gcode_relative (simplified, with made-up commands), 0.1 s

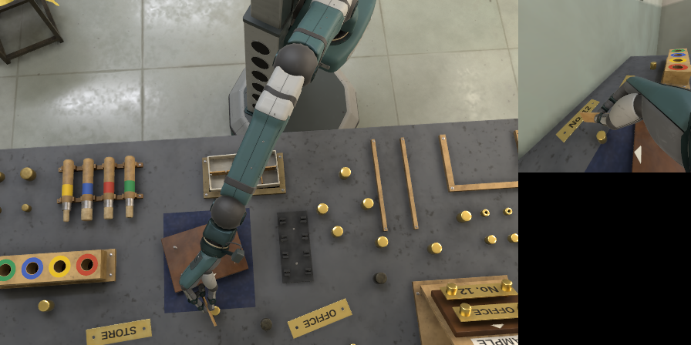R 127 -857 83, 57 -56 -60, -70 -71 -1, 0, tips 16 39 124, 16 53 126, 6 43 68. Base. Camera 223 -799 1207, -12 24 -96, 89 45 1

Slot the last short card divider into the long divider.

M100 (base) 17.5 -0.2 -1.4
